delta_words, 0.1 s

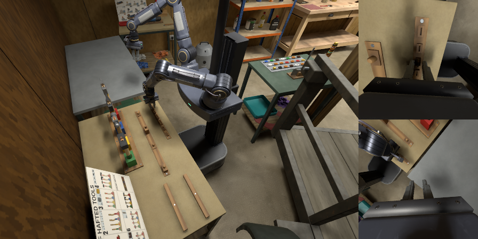R -327 659 1208, -5 99 -16, -95 0 32, 21. L -224 990 1028, 1 100 0, 89 -1 45, 21. Base. Camera 1746, 0 74 67, 100 1 0

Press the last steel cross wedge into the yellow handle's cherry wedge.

R right 0 L right 0 tipaway 0 close 21 B500500500
